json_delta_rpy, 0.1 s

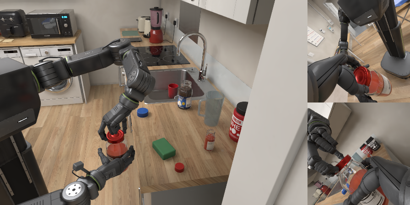R 442 196 158, -64 76 0, 76 64 0, 81, tips 13 -15 101, 17 94 101, 4 95 102, -11 95 99, -24 93 82. L 439 201 222, -1 0 -100, 44 90 -1, 52, tips 11 -6 104, 21 -69 105, 6 -72 105, -9 -36 47, -19 -35 42. Camera 875 -180 680, -50 70 -51, 81 58 0

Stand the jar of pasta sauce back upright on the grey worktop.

{"right": {"position": {"x": 4.7, "y": -5.7, "z": 0.5}}, "left": {"position": {"x": -0.1, "y": 6.1, "z": 0.5}, "rotation": {"roll": 0.0, "pitch": 0.0, "yaw": 1.5}, "grip": 0.45, "middle": {"middle_x": -0.9, "middle_y": -0.5, "middle_z": 0.2}}}
